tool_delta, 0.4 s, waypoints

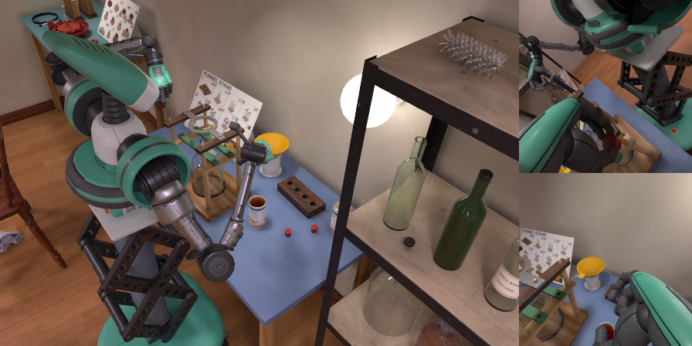R -31 946 1157, -42 81 40, 68 -1 73, 24, tips 16 20 107, 17 74 108, 6 44 74, -10 40 66, -21 40 60. L -372 911 1438, -2 100 1, -38 -2 92, 16, tips 15 -32 124, 24 -62 125, 5 -63 125, -10 -43 56, -22 -42 51. Base. Camera 2045, 0 66 75, 100 -1 0

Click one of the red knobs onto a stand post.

R500500500500500500499t500500500i499500500m500500500r500500500l500500500 L476461509500499500485t502478492i498512496m500513495r500500500l501500500
